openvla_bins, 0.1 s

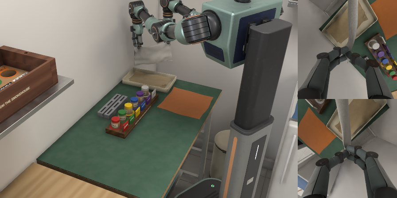R 113 -344 2131, 1 91 40, -40 -37 84, 0, tips 0 -5 142, 12 6 145, -12 5 144. L -61 -304 2063, 2 83 56, 40 51 -76, 0, tips 0 4 142, 12 -5 145, -12 -7 144. Base. Camera 1106, 2 -84 -54

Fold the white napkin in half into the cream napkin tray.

129 129 128 127 135 131 0 128 128 128 128 128 128 128 128 128 127 126 132 131 133 134 0 128 128 128 128 128 128 128 128 128 128 128 128
